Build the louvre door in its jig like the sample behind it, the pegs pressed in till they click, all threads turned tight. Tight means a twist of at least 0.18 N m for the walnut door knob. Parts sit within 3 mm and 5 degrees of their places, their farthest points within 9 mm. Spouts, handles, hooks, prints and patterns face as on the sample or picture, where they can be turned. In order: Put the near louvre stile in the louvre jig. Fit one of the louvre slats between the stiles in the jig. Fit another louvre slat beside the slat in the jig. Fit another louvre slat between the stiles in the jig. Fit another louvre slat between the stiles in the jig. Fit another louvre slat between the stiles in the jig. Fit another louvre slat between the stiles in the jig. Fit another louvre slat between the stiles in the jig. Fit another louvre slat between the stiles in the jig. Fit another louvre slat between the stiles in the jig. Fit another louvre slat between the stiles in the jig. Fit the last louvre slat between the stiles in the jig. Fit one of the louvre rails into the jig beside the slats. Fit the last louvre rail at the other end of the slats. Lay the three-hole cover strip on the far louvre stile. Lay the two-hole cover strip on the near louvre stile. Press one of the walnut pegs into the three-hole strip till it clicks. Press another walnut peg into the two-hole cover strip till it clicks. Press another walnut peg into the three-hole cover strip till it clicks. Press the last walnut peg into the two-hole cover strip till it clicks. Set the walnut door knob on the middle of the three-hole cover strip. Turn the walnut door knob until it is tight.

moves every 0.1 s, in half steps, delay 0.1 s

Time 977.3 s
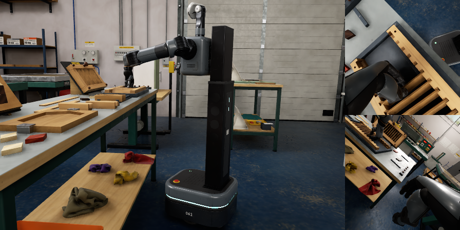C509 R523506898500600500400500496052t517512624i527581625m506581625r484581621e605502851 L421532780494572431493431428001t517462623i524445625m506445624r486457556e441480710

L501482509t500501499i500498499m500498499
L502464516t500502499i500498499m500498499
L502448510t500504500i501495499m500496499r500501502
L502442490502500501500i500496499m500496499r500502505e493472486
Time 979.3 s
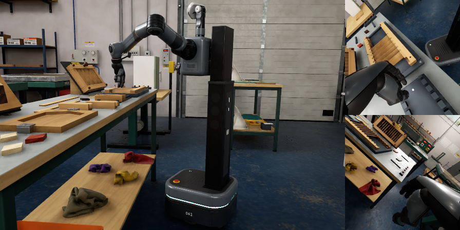C509 R523506898500600500400500496052t517512624i527581625m506581625r484581621e605502851 L419521702497592462492461408014t516468624i525438624m506438625r487460567e479435647

L495502387513500499500
L496504390513500499500
L496504401512500498500
L496504416510500498500
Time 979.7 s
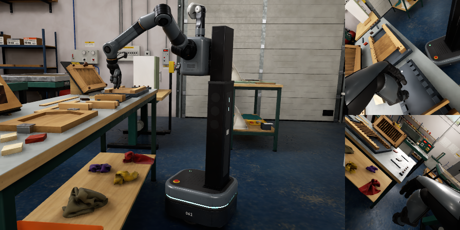C509 R523506898500600500400500496052t517512624i527581625m506581625r484581621e605502851 L418522678498596472493471404014t516468624i525438624m506438625r487460567e487425649

L497516438507500499500
L499530461504500500500
L499538480
L500538496
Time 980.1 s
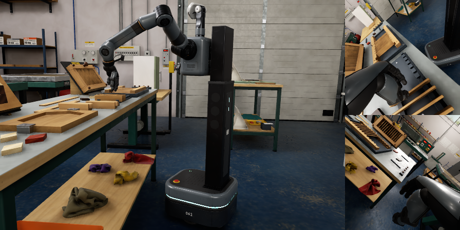C509 R523506898500600500400500496052t517512624i527581625m506581625r484581621e605502851 L417525664498597478493478403014t516468624i525438624m506438625r487460567e487427648

L502532501
L502522501
L500512500
hold
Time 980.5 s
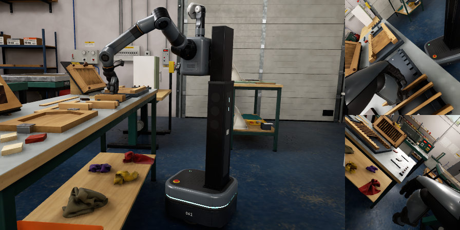C509 R523506898500600500400500496052t517512624i527581625m506581625r484581621e605502851 L417532663499597478493477403014t516468624i525438624m506438625r487460567e485430647

hold
hold
Lt501495500i500504500m500506500
hold
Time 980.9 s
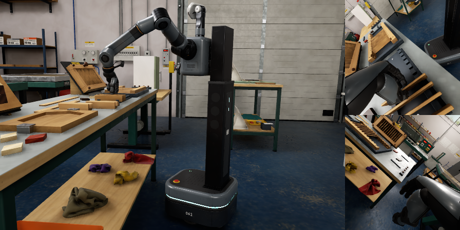C509 R523506898500600500400500496052t517512624i527581625m506581625r484581621e605502851 L417533663499597477493477403014t516468624i525438624m506438625r487460567e484431647

Lt500495500i500504500m500506500
Lt500495500i500505500m500506500
Lt500501500m500501499
Lt500501500i500505500
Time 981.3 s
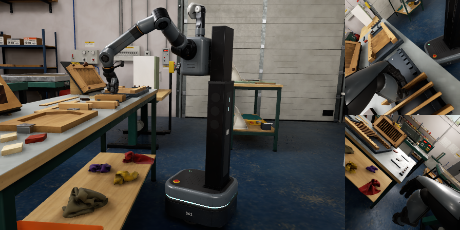C509 R523506898500600500400500496052t517512624i527581625m506581625r484581621e605502851 L417533663499597477493477403005t517464624i524442625m506444626r487460567e484431647

Lt500497499i500501500m500503499
Lt501485495i500504498m500508497r500500499
Lt503476491i499508496m500511495r500500497
Lt504471488i499512495m500514493
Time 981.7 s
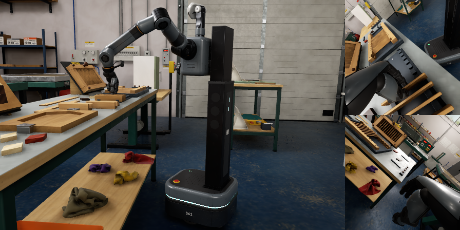C509 R523506898500600500400500496052t517512624i527581625m506581625r484581621e605502851 L417533663499597477493477403003t516464624i524445625m506445625r487460567e484431647

L500492500t504473489r500500497
L500480500t504474489m500514493r500500497
L500462500i499512495m500515492r500500497
L501446503r500500497
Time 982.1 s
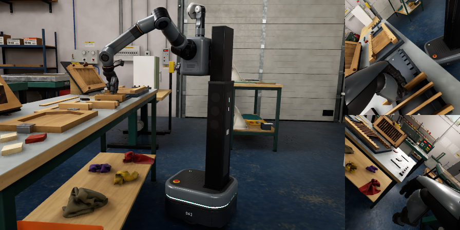C509 R523506898500600500400500496052t517512624i527581625m506581625r484581621e605502851 L417531663499597478493478403000t516462623i524445625m506445625r487460563e485430647

L503444514
L504454538496500500500r500500497
L503470566491502501500
L504486590489502500500
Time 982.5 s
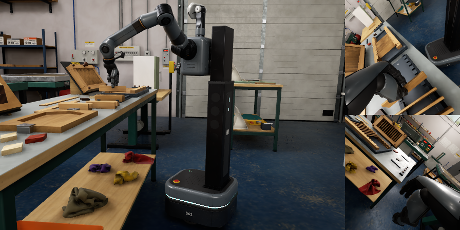C509 R523506898500600500400500496052t517512624i527581625m506581625r484581621e605502851 L417521665498597477493477403000t516462623i524445625m506445625r487460560e489425648

L505498604489500500500r500499499
L503500607488500502500
L504500610487502501500
L504502610487502501500r500499499
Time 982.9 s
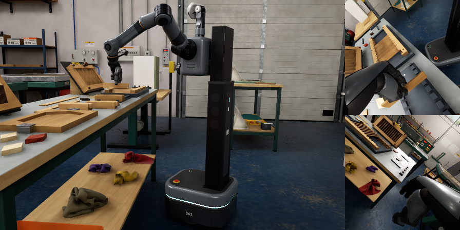C509 R523506898500600500400500496052t517512624i527581625m506581625r484581621e605502851 L418518688498595468492467406000t516462623i524445625m506445625r487459558e486426649

L504502610488500502500
L505502608489500500500
L504500606488500502500
L504500606488500502500e421618534
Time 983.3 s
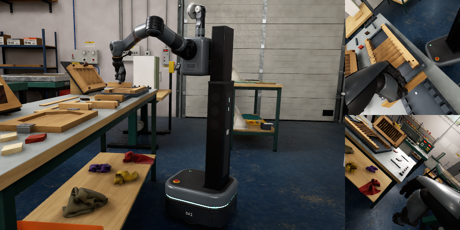C509 R523506898500600500400500496052t517512624i527581625m506581625r484581621e605502851 L419518709497591459492459409000t516462623i524445625m506445625r487458557e474444647

L504498610488500502500e419600560
L504500612488500502500e418580583
L506500611487502501500e427568593
L507500609487502501500e436554603
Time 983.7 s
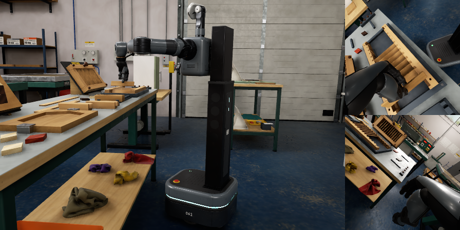C509 R523506898500600500400500496052t517512624i527581625m506581625r484581621e605503851 L420518735496587450492450414000t516462623i524445625m506445625r487458557e457466659

L505502608488502502500e445534607
L505502608488502502500
L505500608488502502500
L505500608488500502500
